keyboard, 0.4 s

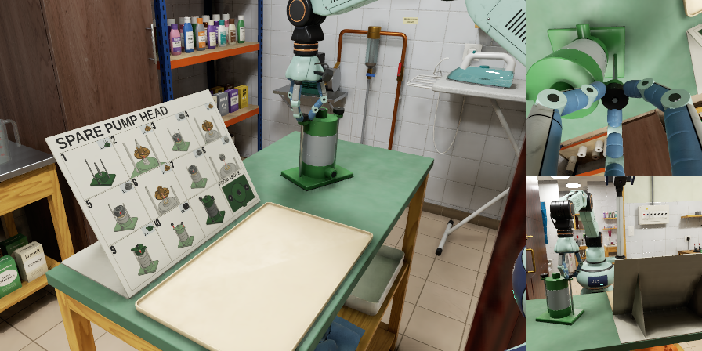R 106 305 1044, 1 100 0, -100 1 -1, 23, tips 0 -19 146, 18 9 146, -17 11 146. Base. Camera 1296, 0 42 91, 100 -1 0

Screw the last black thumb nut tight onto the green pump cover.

> f1 e51 x15
